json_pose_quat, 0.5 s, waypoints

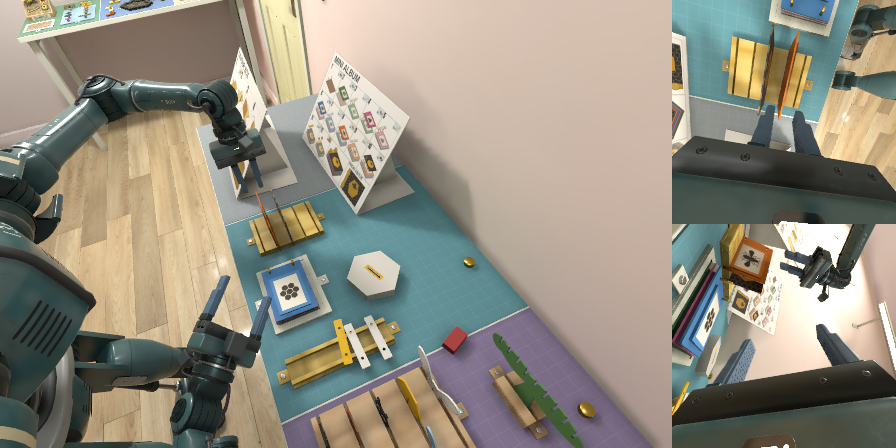R 381 -30 131, 63 76 18, -56 27 79, 86. L 470 247 141, 4 -20 -98, -100 2 -4, 26. Base. Camera 434 -433 711, 22 62 -75, 91 -40 -7
{"right": {"position": [0.381, -0.030, 0.131], "rotation": [0.475, 0.015, 0.639, 0.605], "gripper": 0.086}, "left": {"position": [0.470, 0.247, 0.141], "rotation": [0.056, 0.695, -0.712, 0.084], "gripper": 0.026}, "base": [0.000, 0.000, 0.000]}

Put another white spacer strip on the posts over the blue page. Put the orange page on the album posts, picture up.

{"right": {"position": [0.386, -0.043, 0.151], "rotation": [0.445, -0.277, 0.609, 0.595], "gripper": 0.108}, "left": {"position": [0.472, 0.254, 0.139], "rotation": [0.042, 0.695, -0.713, 0.084]}}
